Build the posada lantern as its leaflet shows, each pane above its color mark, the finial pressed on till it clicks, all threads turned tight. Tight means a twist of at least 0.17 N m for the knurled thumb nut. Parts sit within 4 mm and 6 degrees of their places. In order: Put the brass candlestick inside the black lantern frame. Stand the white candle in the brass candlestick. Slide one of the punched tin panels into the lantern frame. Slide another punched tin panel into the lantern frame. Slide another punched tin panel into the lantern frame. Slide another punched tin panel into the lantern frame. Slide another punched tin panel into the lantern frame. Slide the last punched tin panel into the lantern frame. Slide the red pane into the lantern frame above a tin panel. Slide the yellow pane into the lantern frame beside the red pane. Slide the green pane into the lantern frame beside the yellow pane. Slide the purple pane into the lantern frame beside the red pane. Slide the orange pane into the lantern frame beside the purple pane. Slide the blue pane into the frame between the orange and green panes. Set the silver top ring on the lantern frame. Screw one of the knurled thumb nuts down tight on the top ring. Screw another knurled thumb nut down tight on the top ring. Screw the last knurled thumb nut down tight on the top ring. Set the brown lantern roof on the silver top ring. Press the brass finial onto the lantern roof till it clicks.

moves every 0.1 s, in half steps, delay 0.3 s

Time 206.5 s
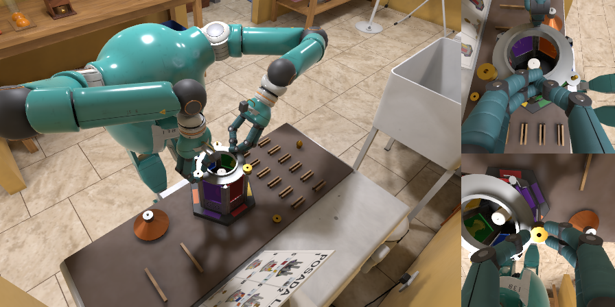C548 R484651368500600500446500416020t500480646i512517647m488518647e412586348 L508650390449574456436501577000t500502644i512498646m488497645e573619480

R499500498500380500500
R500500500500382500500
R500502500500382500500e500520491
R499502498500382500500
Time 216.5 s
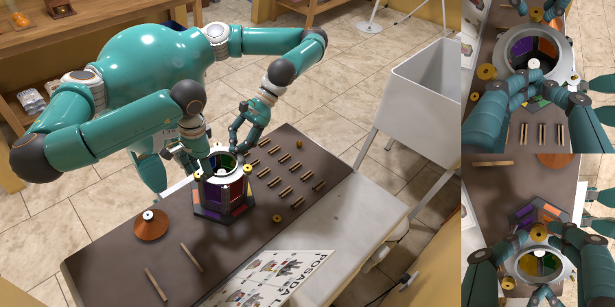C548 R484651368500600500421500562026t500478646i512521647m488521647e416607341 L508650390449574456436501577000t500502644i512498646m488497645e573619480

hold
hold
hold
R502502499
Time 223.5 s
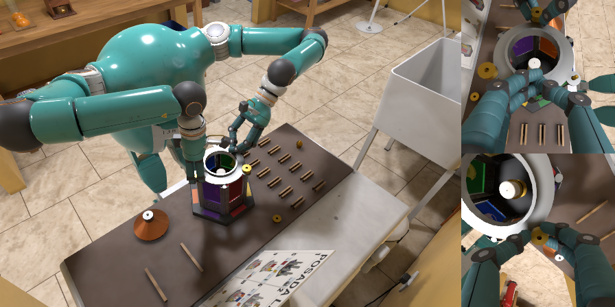C548 R484652368500600500499500400013t500483645i512511646m488516647e412590346 L508650390449574456436501577000t500503645i512497646m488498645e573619480

R499500498500494500500t500499500i500501500m500501500 Lt500495498
R499498498500482500500t500498500i500502500m500502500 Lm500502499
R497498499500468500500t500497499i500504499m500503499 Li500504498
R497500499500454500500t500497499i500504499m500503499
R499502498500448500500m500503500
R502502499500464500500t500499500i500502500 Lm500503499
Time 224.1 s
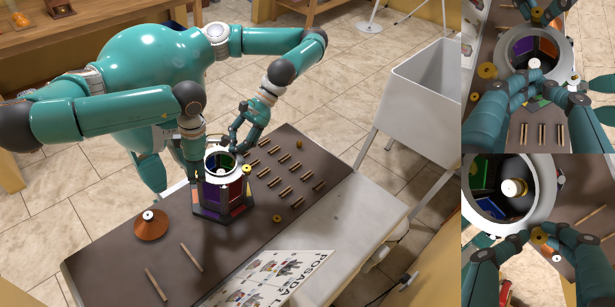C548 R483652368500600500512500401018t500480645i512513646m488518647e412590346 L508650390449574456436501577000t500503645i512497646m488497645e573619480

Rt500501500i500504500 Lt500495497
Rt500500501i500505501
hold
R500500500t500502501i500498501m500496500 Lt500493497i500506497m500505499
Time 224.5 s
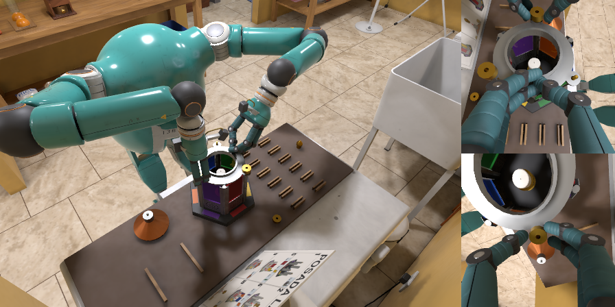C548 R483652368500600500536500407023t500478645i512516645m488521647e412592345 L508650390449574456436501577000t500502644i512497646m488497645e573619480

Rt500504500m500495500 Lt500492496i500507496m500505498
R498500501t500505500m500495500 Li500507497
R498500501500502500500t500505500i500495500m500495500 Lt500493497i500506498m500504499
Rt500499500i500495500m500499500 Lt500493496i500506497m500505498
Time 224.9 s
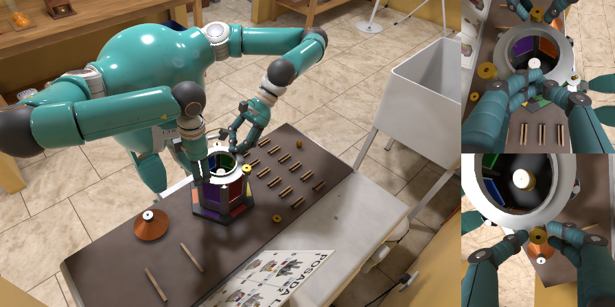C548 R483652368500600500536500407021t500480646i512518646m488518647e412592345 L508650390449574456436501577000t500502644i512498646m488498645e573619480

R500500500500502500500 Lt500493497m500504499
R502500499500510500500t500506498i500497499m500495498 Lt500494497i500505497
R502500499500548500500t500517494i500490496m500487496 Lt500493497
R500500500500580500500t500518493i500489495m500487495e499484507
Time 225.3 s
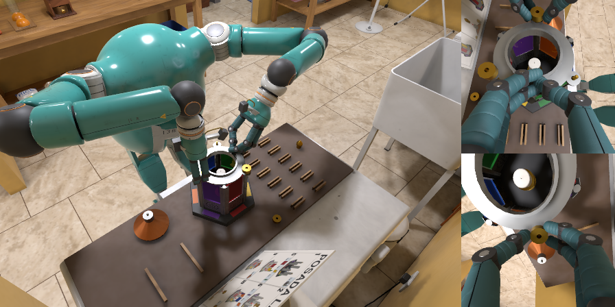C548 R483652368500600500535500406018t500481646i512515647m488517647e412592345 L508650390449574456436501577000t500502644i512498646m488498645e573619480

R502500499500562500500t500518492i500488494m500486494 Li500506497
Rt500520491i500486494m500484494 Lt500494497
R499500498t500523489i500485493m500481492 Li500505498
Rt500525488i500484493m500479491
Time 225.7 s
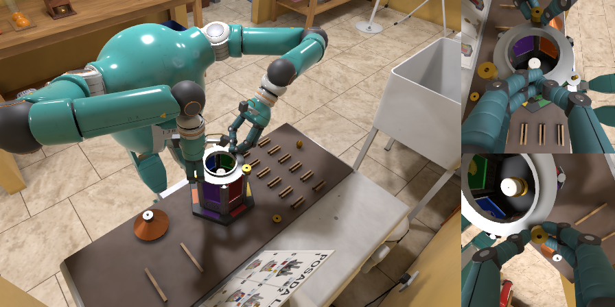C548 R483652369501600500496500400014t500483645i512513646m488516647e412590346 L508650390449574456436501577000t500502644i512498646m488498645e573619480

Rt500520491i500487495m500483493
Rt500507497i500496498m500494498
R499500498500496500500t500499500i500501500m500501500 Lm500503499
R499498498500482500500t500498500i500502500m500502500
R499498498500470500500t500497500i500503500m500503500
R499500498500466500500t500496500i500504500m500504500
R499502498500468500500i500504500
